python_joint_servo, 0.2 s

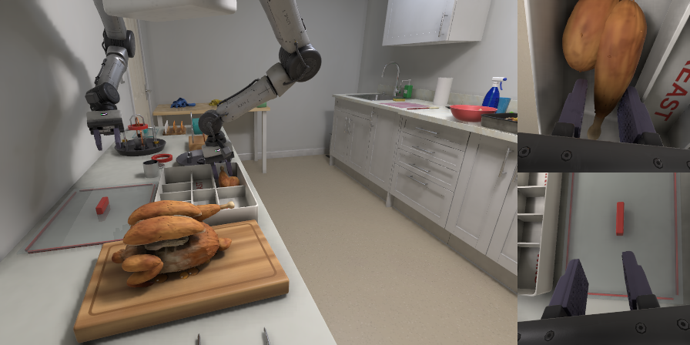R joints -53 40 -18 126 35 -22 144, 112 -201 167, 41 56 -72, 81 -59 0, 40. L joints -49 8 -47 97 -35 -69 103, -109 54 46, -7 15 -99, 70 -70 -15, 36. Torso joints 766. Base. Camera 599 613 393, -80 -47 -36, -51 86 -1
right.servo_j([-0.933, 0.701, -0.306, 2.193, 0.603, -0.391, 2.521])
right.gripper.move(0.040)
left.servo_j([-0.849, 0.143, -0.817, 1.694, -0.614, -1.213, 1.799])
left.gripper.move(0.036)
torso.move(0.766)
base.move(0.000, 0.000, 0.000)

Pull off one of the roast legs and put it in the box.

pass
